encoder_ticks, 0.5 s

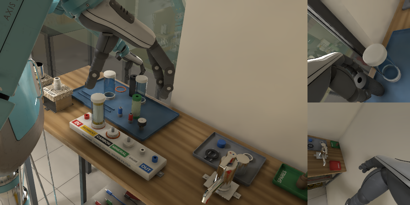R joints 98 55 -43 110 79 -115 45, 418 -302 544, 0 0 -100, 100 -1 0, 96, tips 15 -12 123, 21 106 124, 4 106 125. L joints 64 82 -93 88 51 -29 54, 435 556 110, 0 0 -100, -94 -34 0, 43, tips 15 -16 125, 24 -73 126, 6 -74 125. Torso joints 448. Base. Camera 425 -706 771, 8 84 -53, 99 -3 10
3167,2674,1560,3295,2950,740,2562,96,15,-12,123,21,106,124,4,106,125,2771,2983,987,3055,2629,1718,2666,43,15,-16,125,24,-73,126,6,-74,125,448,0,0,2048

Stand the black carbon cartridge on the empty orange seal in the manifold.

3167,2674,1560,3295,2950,740,2562,96,15,-12,123,21,106,124,4,106,125,2770,2983,987,3055,2629,1718,2666,21,15,-20,124,24,-66,125,6,-69,125,448,0,0,2048
